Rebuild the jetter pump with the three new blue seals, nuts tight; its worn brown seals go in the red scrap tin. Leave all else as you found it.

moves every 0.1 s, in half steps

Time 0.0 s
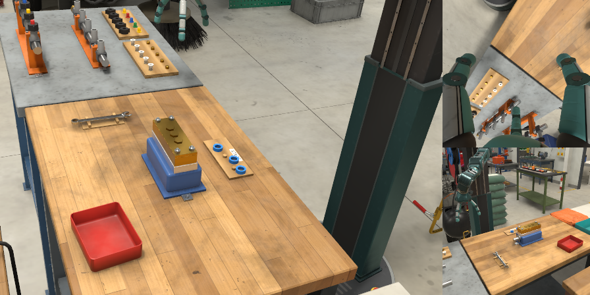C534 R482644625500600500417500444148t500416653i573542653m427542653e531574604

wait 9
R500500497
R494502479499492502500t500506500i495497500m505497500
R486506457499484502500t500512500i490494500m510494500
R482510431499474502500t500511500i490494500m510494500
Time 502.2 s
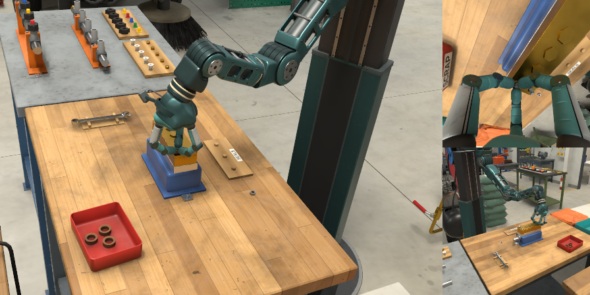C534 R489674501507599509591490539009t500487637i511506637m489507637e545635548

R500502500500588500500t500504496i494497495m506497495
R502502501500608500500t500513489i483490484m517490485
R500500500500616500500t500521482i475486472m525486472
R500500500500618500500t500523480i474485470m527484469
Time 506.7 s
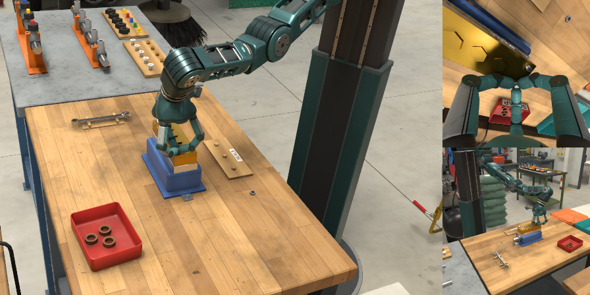C534 R489674501511599491536487408008t500487636i510506636m490506637e535613537

R500500503501568498500
R502500504501524498500
hold
hold
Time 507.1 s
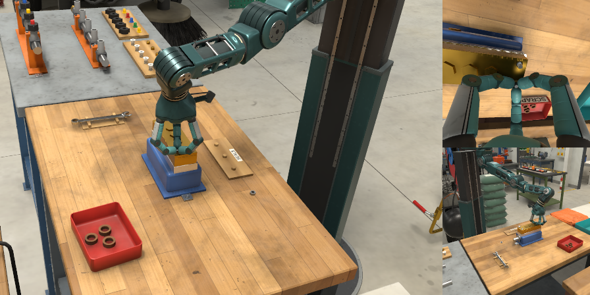C534 R489674501508599489506489401007t500487637i510506636m490506637e532606536

hold
Rt500515488i481489483m519489482
R502500501497498500500t500503498i496498498m504498498
R502502501497496500500t500499500i501500500m499500500
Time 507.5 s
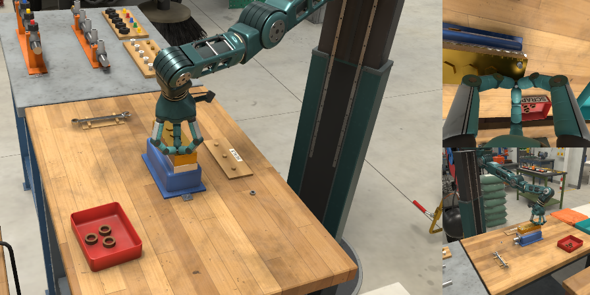C534 R489674501508599489507488401007t500487637i510506637m490506637e532606536

R502502501497490500500t500498500i501501500m499501500
R500502500500468500500t500497500i502501500m498501499
R500504497500440500500t500496500i503502500m498501499
R498504496499410502500t500495500i503502500m498501499
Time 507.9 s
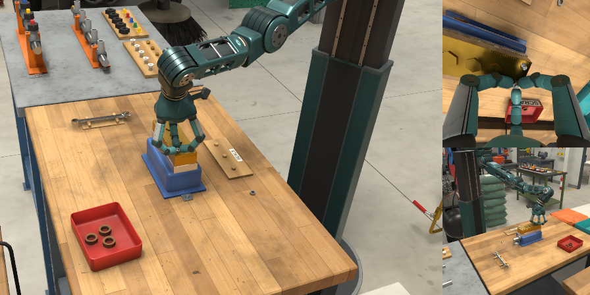C534 R489674501511599491530488405012t500485636i512507637m487507637e534611536

R500502497499390502500m498501500
R500500500500382503500t500498500
R500500500500382503500
R501500498499382502500t500501500
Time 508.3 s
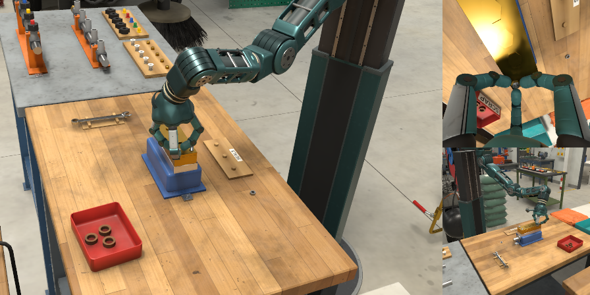C534 R489675501514599502591488460018t500481636i514508636m486508637e542625541

R500500500499382502500
R499500502499382502500t500502500
R500500500497390503500
R500500500497432503500
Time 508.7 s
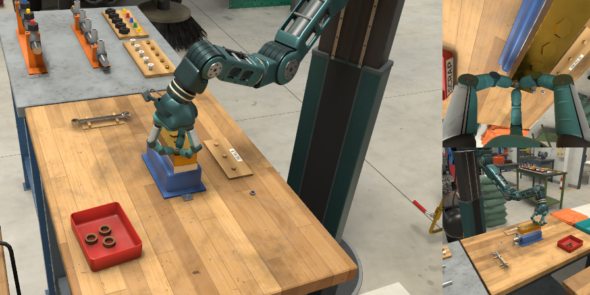C534 R489674501506599510589490544017t500483636i514508636m485508637e545635548

R499500502500476500500
hold
R500500500500500500500
hold
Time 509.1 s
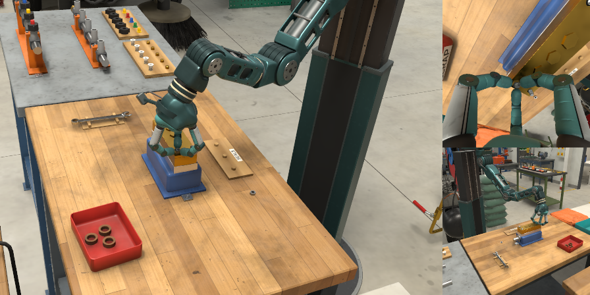C534 R489674501505599511584490554016t500483636i514508636m485508637e545635549

hold
R502500501t500502500i498499500m503498499
R502502501500508500500t500505500i496498500m505497499
R500502500500532500500i496498500
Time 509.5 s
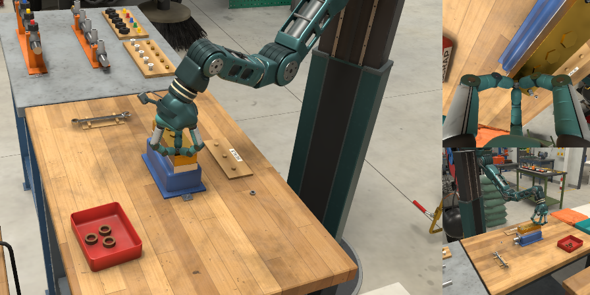C534 R489675501505599510587490549010t500486636i512507637m489507636e546635549

R500500500500558500500t500504500i496498500m504498500
R502500501501586498500t500503497i494497496m505497496
R502502501501608498500t500512490i483490485m516491485
R500502500500618500500t500520481i475486472m525486472
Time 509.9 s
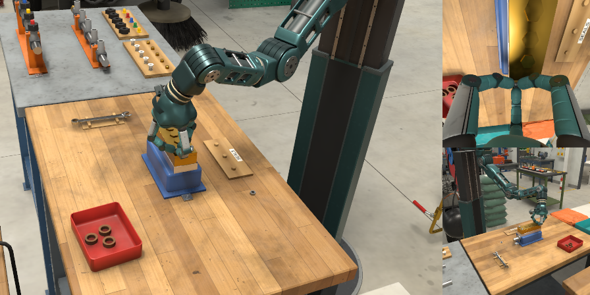C534 R489675501512599504598489482008t500487636i510506636m490506636e544630544

R500500500500618500500t500523479i473485469m527484468
R500500500500618500500m527484469
R502502501502618501500m527484468
R502502501502618501500
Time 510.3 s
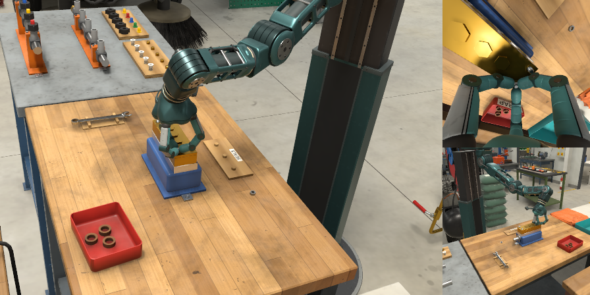C534 R489675501510599494548490413008t500487637i510506636m490506636e538617537

R502500501500610500500
R502500504500570500500
hold
R502500504500504500500
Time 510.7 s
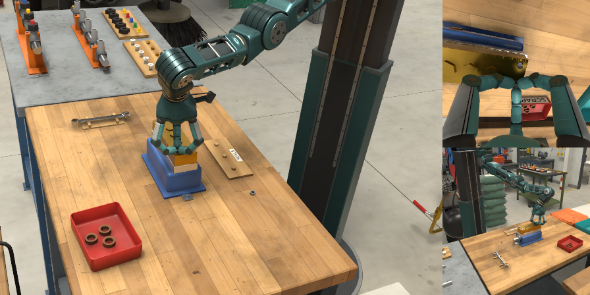C534 R489674501507599491508490401007t500488637i510506636m490506636e533607535

hold
hold
R502500501t500518484i478487478m522487477
R502500501500496500500t500507496i491495494m509495494
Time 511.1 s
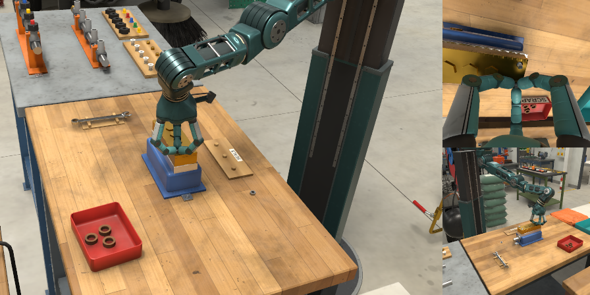C534 R489674501507599491507491401007t500487637i510506636m490506636e533606535

Rt500499500i500500501m500500501
R502500501498492499500t500498500i501501500m499501500
R502502501498468499500t500497500i502501500m498501500
R500504500497440500500t500497500i503502500m498501499
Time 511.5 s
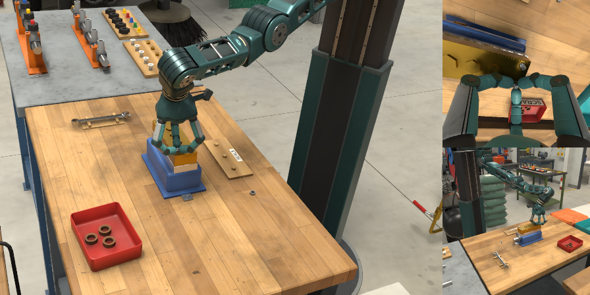C534 R489674501509599492524490403011t500485637i511506636m488507637e533608535

R500502497497412500500t500497500i503502500m498501499
R500502497498392499500t500497500m498501500
R498500499500384500500
R500500500500382500500
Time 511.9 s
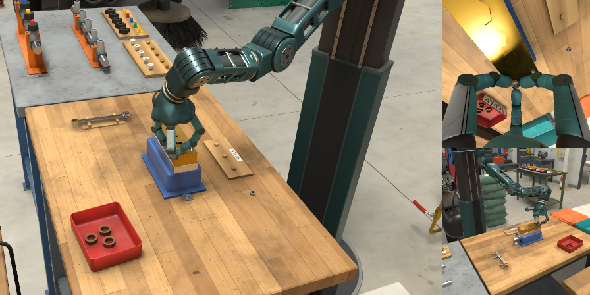C534 R489674501514599500586488450017t500482637i513508636m486508637e540622539

R500502500500380500500
R500500500500380500500t500501500
R500500500500382500500
R500500500500392500500
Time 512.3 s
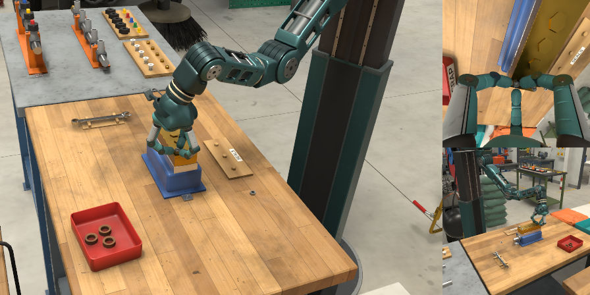C534 R489675501509599511593488536016t500483637i514508636m486508637e545632546

R499500502500432500500
R499500502500476500500
hold
hold
Rt500503500i498499500m503498500
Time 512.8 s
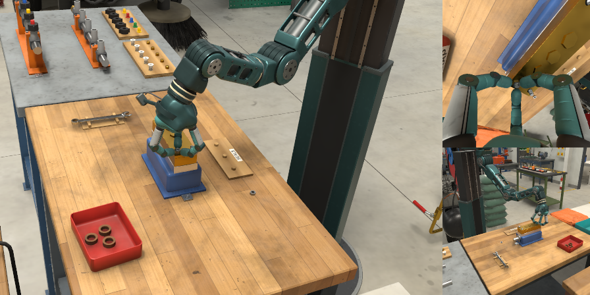C534 R489675501506599513584488553016t500483637i514508636m486508637e545634548

R499500502500506500500t500505500i496498500m505497500
R499500502500522500500t500505500
R500500500500542500500t500505500i496498500m505497500
R500502500501574498500t500504497i494497496m507496495
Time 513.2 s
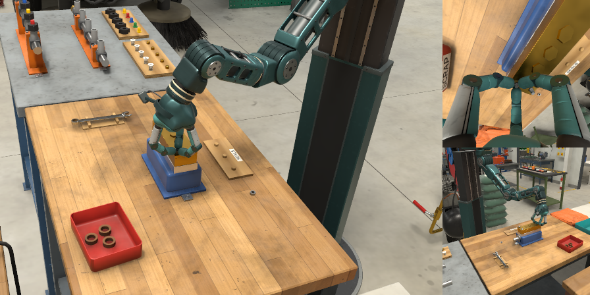C534 R489674501508599511591488539009t500487637i511507637m489506638e545633547

R502502501501600498500t500513489i483490484m518490483
R500502503500612500500t500520480i475485471m526485470
R499502502500614500500t500523478i473484469m528484466
R502500501500614500500t500522479m528484467
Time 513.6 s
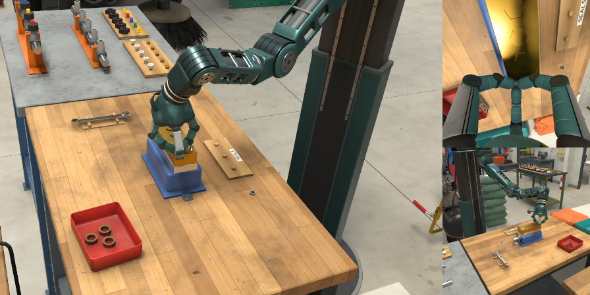C534 R489675501515599501591487461008t500488637i511506636m490506637e541625541

R502500501502614501500
R502502501502616501500t500522478m528484466
R500500503500608500500
R500500503500568500500
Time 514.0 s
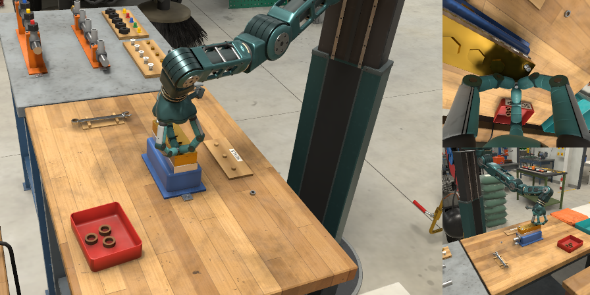C534 R489675501511599490531487406007t500488637i510506636m490506637e535612537

hold
hold
R500500503498500499500
hold
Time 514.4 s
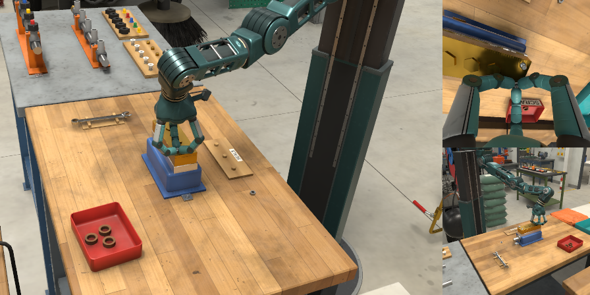C534 R489675501509599490521488403007t500488637i510506636m490506637e534609536

hold
Rt500518484i478487478m523487476
R502500501498498499500t500507495i491495494m509495493
R502500501498496499500t500499500i500500501m500500501
R502500501497492500500t500498500i501501500m499501500
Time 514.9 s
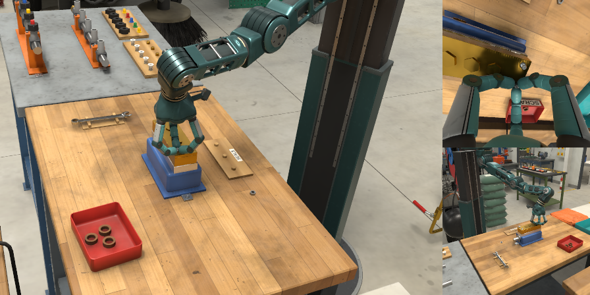C534 R489674501510599490522488403008t500488637i510506636m489506638e533609536

R502502501499478502500t500497500i502501500m498501500
R500502500500458500500t500497500i503502499m498501499
R498502496498426499500t500495500i503502500m498501499
R498502496498398499500t500497500i502501500m498501499
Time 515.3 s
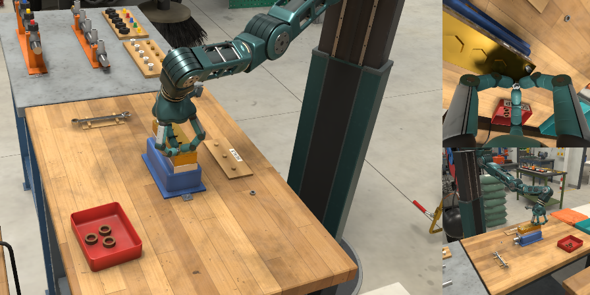C534 R489675501513599494552488415014t500484637i513508636m487508637e536615537

R500502497499386502500
R501500498499386502500
R501500498499386502500t500499501
R500500497497386500500
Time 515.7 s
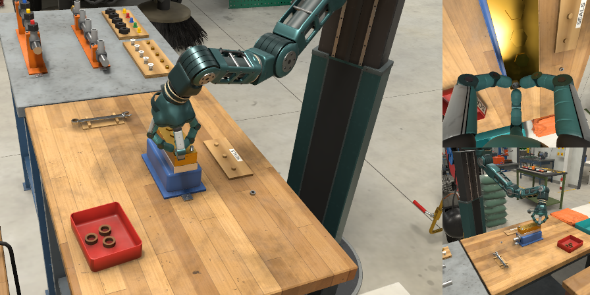C534 R489675501514599506598487484017t500482637i514508636m485509637e543628542

R500500500500386500500t500501500
R500500500500394500500t500501500
R499500502499434502500
R499500502499476502500
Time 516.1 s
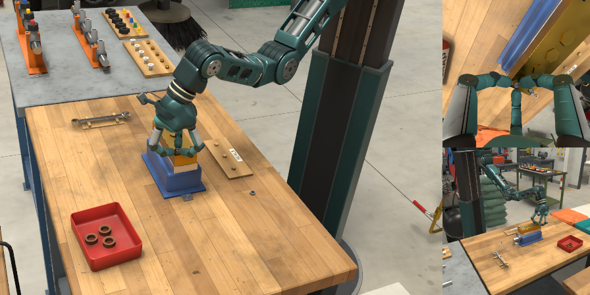C534 R489675501506599513585488552017t500483637i514508636m485509637e545634548

hold
hold
Rt500503500i498499501m503498500
R500502500501506498500t500505500i496498501m505497500
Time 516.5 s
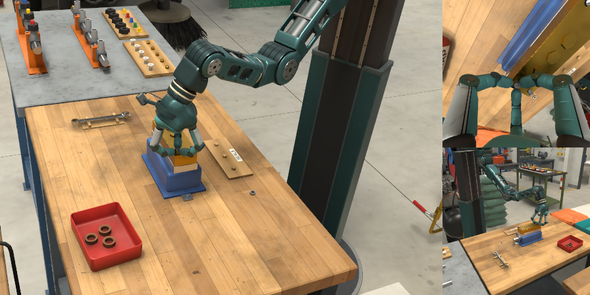C534 R489675501506599513584488553014t500485637i513508637m486508637e545634548

R500502500500522500500t500505500
R501500498500542500500t500505500i495497500m505497500
R500502500500572500500t500504497i493496495m507496495
R500502500500598500500t500513489i482490483m518490483
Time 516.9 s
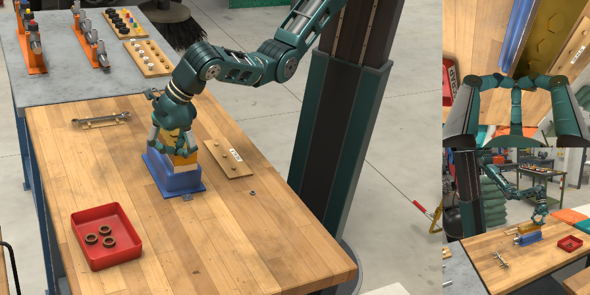C534 R489675501511599509598488514008t500487637i511506637m489506637e544632545

R500502500500610500500t500521480i474485470m526485470
R500502500500612500500t500523478i472484466m528484466
R500500500500614500500t500522479i472484467m527484467
R502500501500614500500
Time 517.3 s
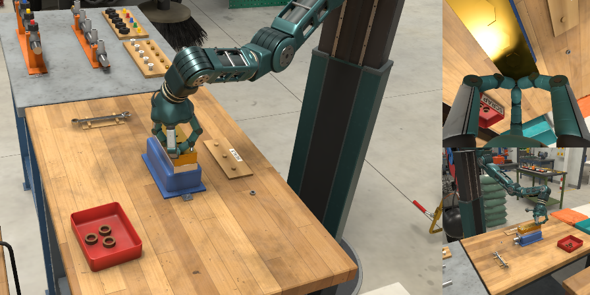C534 R489675501515599497576487436007t500488637i510506637m489506637e540622540

R501502498500614500500
R501502498502606501500
R502500501502566501500
hold
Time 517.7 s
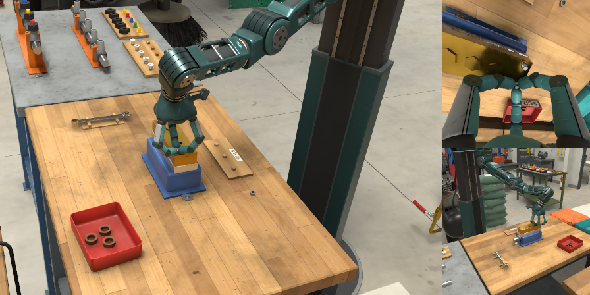C534 R489675501510599491525488404007t500488637i510506637m489506637e534610536

hold
hold
Rt500512490i484491485m517490485
R500500500498498499500t500499500i499500500m501500500
Ri501500500m499500500
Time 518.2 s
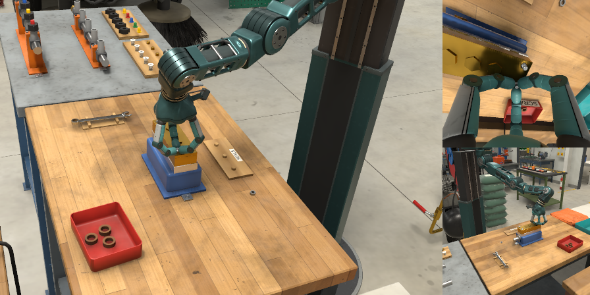C534 R489675501510599491525488404007t500488637i510506637m489506637e534610536

R501502498500494500500t500498500i501501500m499501500
R501502498500478500500t500497500i502501500m498501500
R501502498501458498500t500496500i503502500m497501500
R500502497503430500500t500496500i503502500m497502500
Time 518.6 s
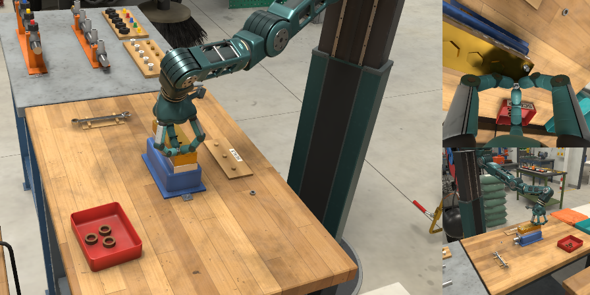C534 R489675501512599493541488409013t500485636i512507637m487508637e535612536

R500500497503404500500t500497500m497502500
R498500499504392501500m499501500
R500500500506390502500
R502502501505390504500
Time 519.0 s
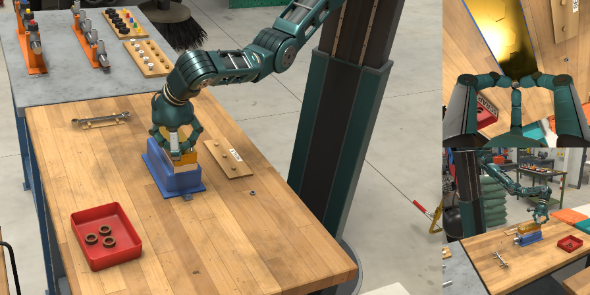C534 R489675501513599507592491463018t500482636i514508637m485509637e542624539

R501500498505398504500
R500500500503438503500t500501500
R500500500502478501500
Rm501500500
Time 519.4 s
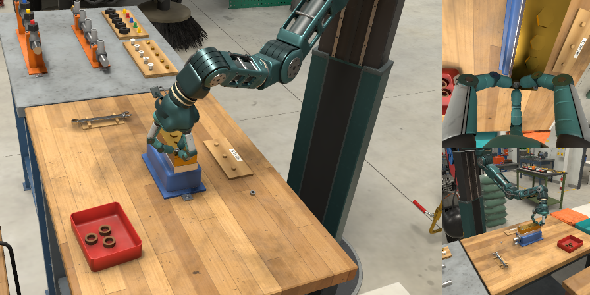C534 R489675501506599514599493511017t500483636i514508637m485509637e546631543

hold
Rt500503500i497498500m503498499
R500500500498502499500t500505500i495497500m505497500
R499500502498506499500m505497500
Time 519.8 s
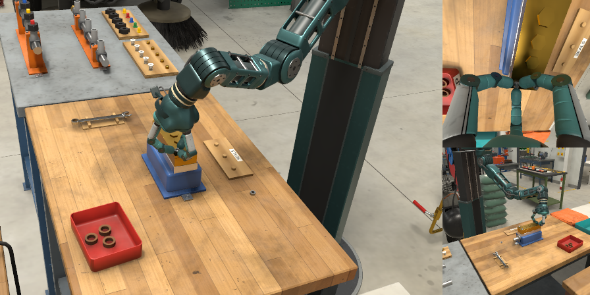C534 R489675501506599513599493511012t500486636i512507637m488507637e546631543

R499500502500524500500t500499500i500500499m505497500
R500502500500546500500t500503497i494497495m505497496
R500504500500576500500i495497496
R497502500500600500500t500504498
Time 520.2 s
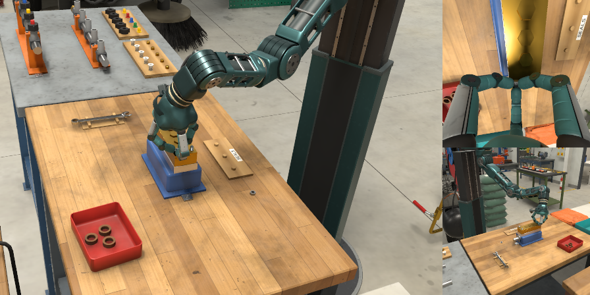C534 R489675501510599510597492476008t500486636i511506636m490506636e543626540

R497500500500598500500i495497498
R499502502502586501500
R499502502502574501500
R499502502500548500500
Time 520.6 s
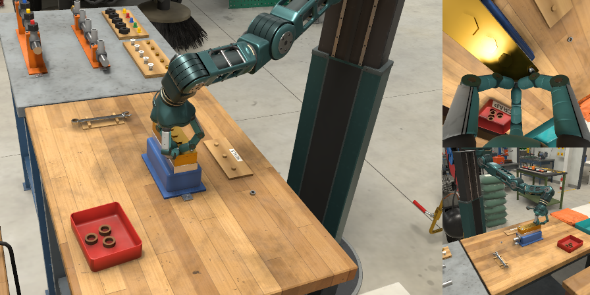C534 R489675501514599502561493421008t500487636i511506636m490506636e536610534

Rt500504498m505497496
hold
Ri494496497m506496496
Ri495497497m505497496
Rt500501499i498499499m502499499
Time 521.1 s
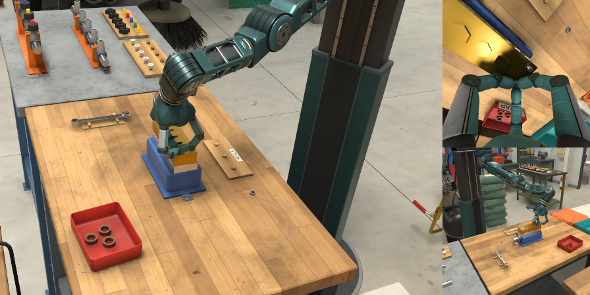C534 R489674501514599501555493417008t500487636i511506636m490506636e535607534

R500502500500494500500t500499500i501500500m499500500
R500504500500468500500i501501500m499501500
R500504500500440500500t500497500i502501500m498501500
R501502498500420500500i502501500m498501500
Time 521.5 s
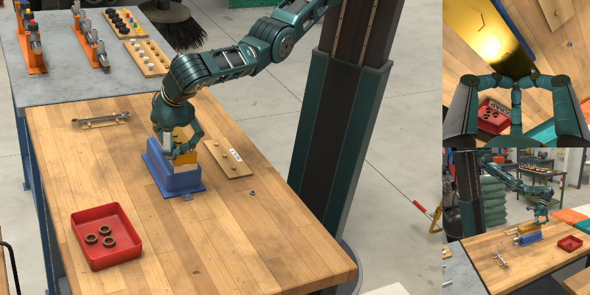C534 R489675501513599505577493437012t500485636i512507636m488507636e538615535

R501502498500400500500t500498500i502501500m498501500
R501502498500384500500
R503500500500380500500
R500500500499404502500
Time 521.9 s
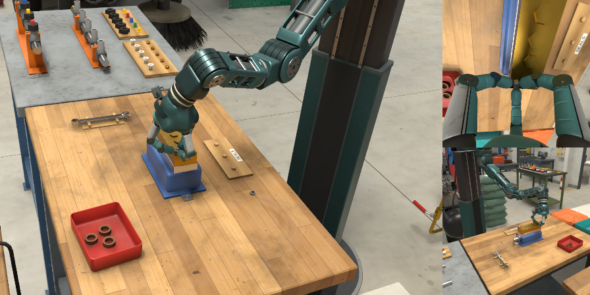C534 R489675501506599514599492514015t500484636i514508636m487507636e545630543

R499500502499452502500m499501500
R499500502
hold
R500500500500500500500
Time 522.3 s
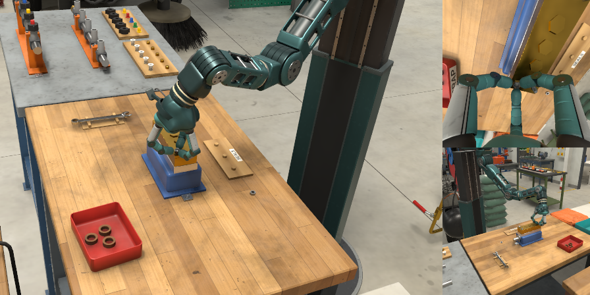C534 R489675501503599514596493527015t500484636i514508636m486508636e547633545

hold
hold
R500500500500502500500t500505500i496498500m504498500
R500500500
R500500500500504500500i496498500m504498500
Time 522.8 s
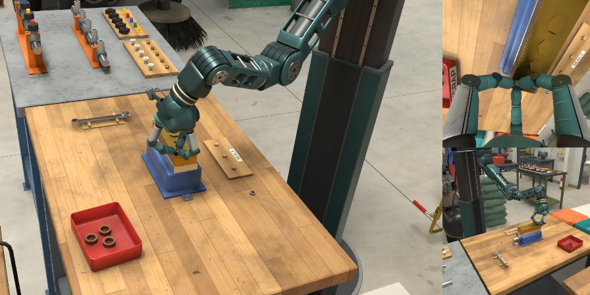C534 R489675501503599514596493526010t500487636i512507637m489507636e547633545

R500500500500506500500t500499500i501500500m504498500
R500500500500520500500t500503498i495497497m504497497
R500500500500538500500i495497496
R500502500501568498500t500504498
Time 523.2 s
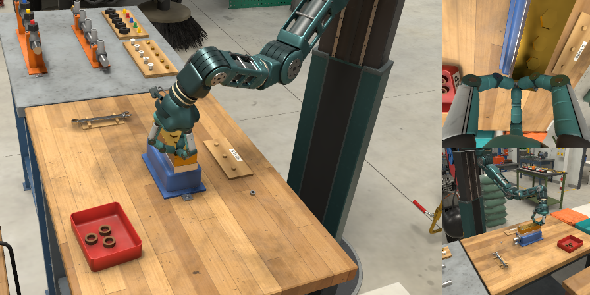C534 R489675501505599513599493510008t500487636i511506636m490506636e546631543

R500502500501594498500
R500502500500604500500i495497497m505497496
R499502502500600500500t500504498
R499502502502562501500t500505497i494496496m506496495
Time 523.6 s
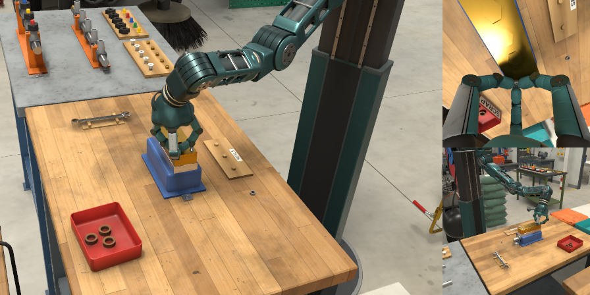C534 R489675501514599505581492442009t500487636i511506636m489506636e539618537

R500502500502522501500i493496495
Rt500506496i492495494m509495494
Ri491495494m509494493
Rt500505497i493496495m507496495
R500504500t500502499i498499499m503498499
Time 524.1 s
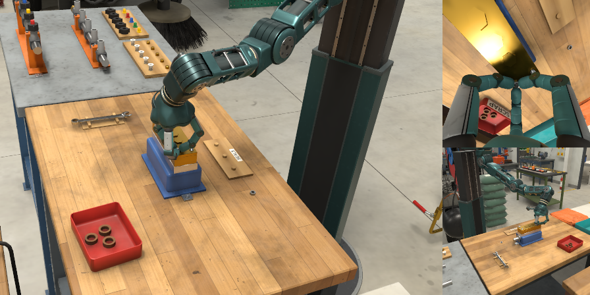C534 R489674501513599505575493434009t500487636i511507636m489506636e538615535

R500506500499492502500t500499500i501500500m499500500
R501506498497460503500t500498500i501501500m499501500
R501506498495428506500t500497500i502501500m498501500
R503506500492404506500i503501500m498501500
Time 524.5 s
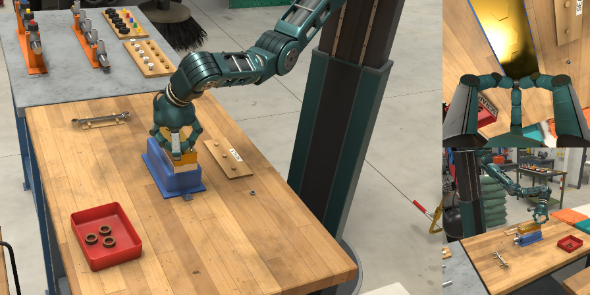C534 R489675501509599506593494465013t500485636i513507636m488507636e542624539

R502506501491388508500i502501501m498501500
R500502503488382508500
R500500503485384506500t500499501
R500500500489420504500m498501501
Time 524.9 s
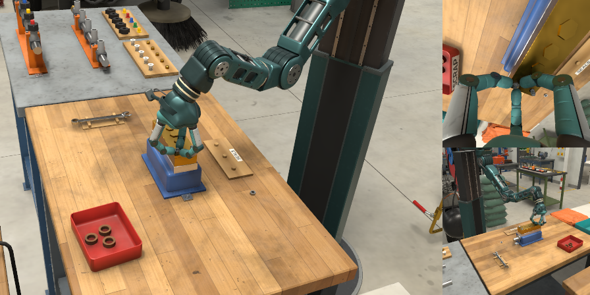C534 R489675501501600501589498545015t500484636i514508637m486508636e548639551

R498500499495466503500m499501501
hold
hold
R497500497
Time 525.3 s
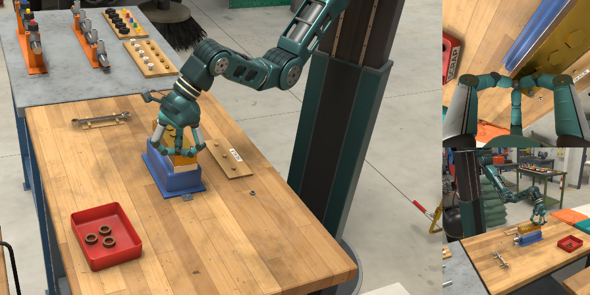C534 R489675501500600501586500551016t500484637i514508637m486508637e549640553

R496498499501510498500m501500500
R497498500505550494500
R498500499510590490500
R498500496511610486500
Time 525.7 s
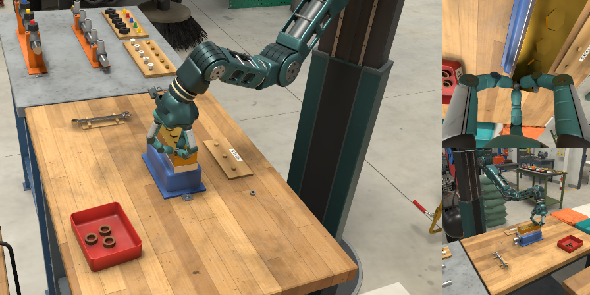C534 R489675501507600504599492507016t500484636i514508637m486508637e546635548

R500500497509608486500
R500498500506568492500
hold
R500500500500502500500
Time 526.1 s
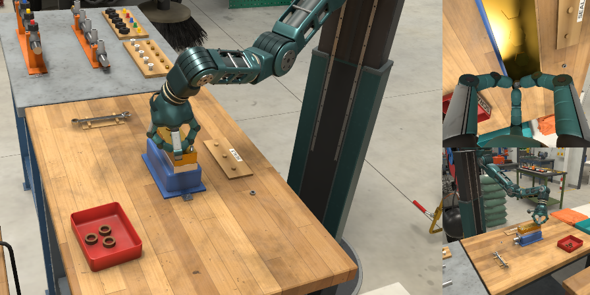C534 R489675501514599503593488467016t500484636i514508637m486508637e542625541

hold
Rt500503500i497498500m503498500
R501500498500500500500t500505500i495497500m505497500
R503500500500502500500t500505500
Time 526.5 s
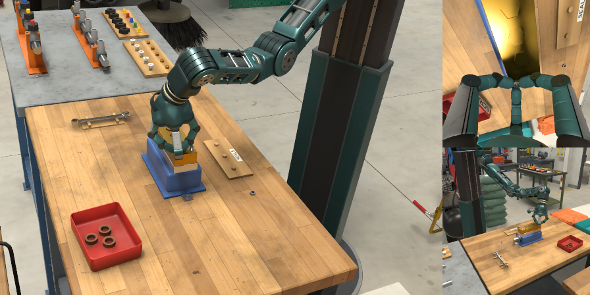C534 R489675501514599503593488466009t500487637i512507637m489506637e542625541

R502500501500504500500t500502500i500500499m505497499
R500502500500510500500t500503497i494497495m505497496
R500502500500548500500
R502502501498590499500i495497497
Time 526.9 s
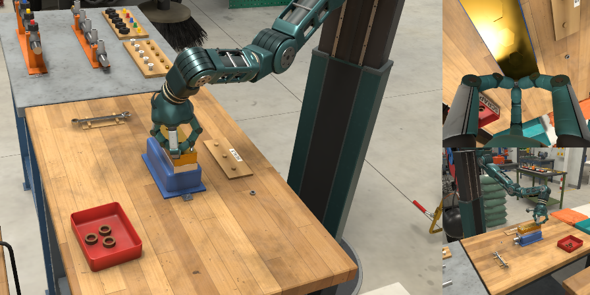C534 R489675501514599499582488444009t500487636i511507636m490506637e541623540

R500502500498610499500
R500502500501608498500t500505497
R502502501503570500500i494496497m506496496
R502502501t500506496i493496496m507496495
